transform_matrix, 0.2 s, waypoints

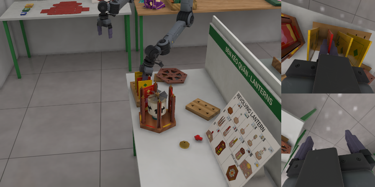R 260 -293 268, 0 0 -100, 0 -100 0, 94. L 458 216 135, 20 -17 -97, -64 -77 1, 8. Base. Camera 1708 1228 1080, -65 -54 -54, -63 78 -2
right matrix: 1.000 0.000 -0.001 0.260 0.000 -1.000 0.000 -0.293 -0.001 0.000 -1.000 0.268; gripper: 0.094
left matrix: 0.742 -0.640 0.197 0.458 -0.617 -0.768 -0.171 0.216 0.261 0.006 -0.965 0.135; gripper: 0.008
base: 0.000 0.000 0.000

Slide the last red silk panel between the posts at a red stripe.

left matrix: 0.742 -0.641 0.196 0.458 -0.617 -0.768 -0.171 0.216 0.260 0.006 -0.966 0.136; gripper: 0.005
